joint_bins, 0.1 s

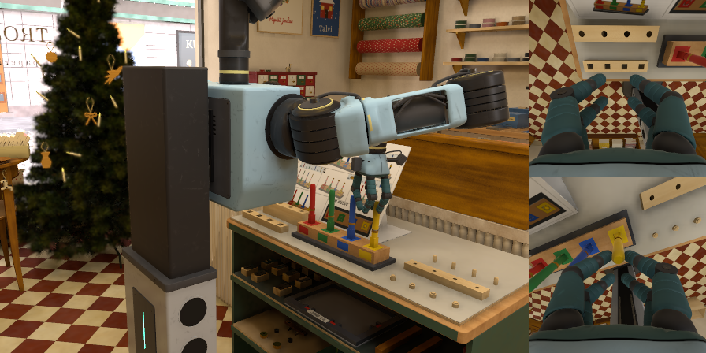R joints 106 39 -106 120 -82 79 8, 382 -101 159, 0 0 -100, -33 -94 0, 13, tips 19 -14 131, 19 15 131, -19 12 131, -19 -11 130. L joints 117 77 -111 128 -82 90 -40, 371 281 195, 0 -1 -100, 0 -100 1, 30, tips 18 23 131, 19 -23 131, -19 -23 131, -19 23 131. Torso joints 690. Base. Camera -482 -801 481, 59 77 -23, 79 -61 1

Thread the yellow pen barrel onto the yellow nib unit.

130 125 126 124 130 126 171 20 128 128 128 128 128 128 128 128 128 128 128 128 128 128 128 128 128 128 128 69 128 128 128 128 128 128 128 128 128 128 128 128 128 128 128 128
